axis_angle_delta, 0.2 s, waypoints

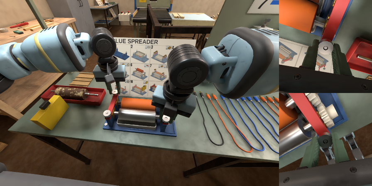R 402 -69 108, 0 0 -100, -31 -95 0, 25. L 516 151 108, 0 1 -100, -12 99 1, 26. Base. Head 6 46. Camera 206 8 428, 69 7 -72, 10 -100 0

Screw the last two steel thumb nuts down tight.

right position: 0.0 0.0 0.0; rotation: 0.01 -0.01 -1.00 45.2; gripper: 3.5
left position: -0.1 -0.1 0.0; rotation: 0.00 0.01 -1.00 45.6; gripper: 3.6
base: 0.0 0.0 0.0
head: -0.3 0.0
